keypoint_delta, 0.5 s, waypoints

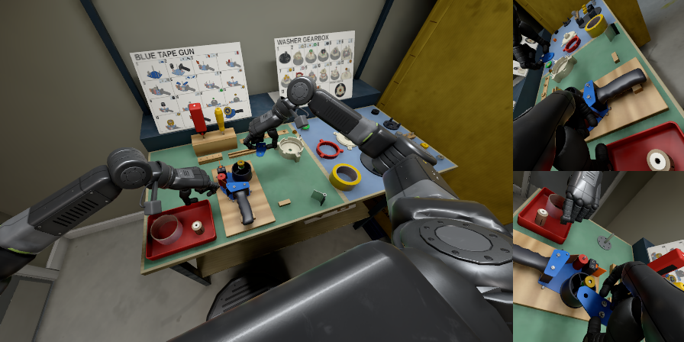R 16 421 434, -1 100 0, -100 -1 -6, 18, tips 17 23 106, 17 69 108, 6 45 64, -10 42 58, -22 41 52. L -164 476 272, 1 100 0, -88 1 -48, 14, tips 17 -26 106, 17 -68 108, 6 -44 74, -10 -40 66, -21 -39 59. Base. Head -22 51. Camera 577, 0 78 63, 100 0 0

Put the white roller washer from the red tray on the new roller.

R501500500495500500504499500t500501499i501495499m500500500r500499501l500500500 L483511447507499495489500504t501498499i501506499m500500498r500500500l500499499 B500500500
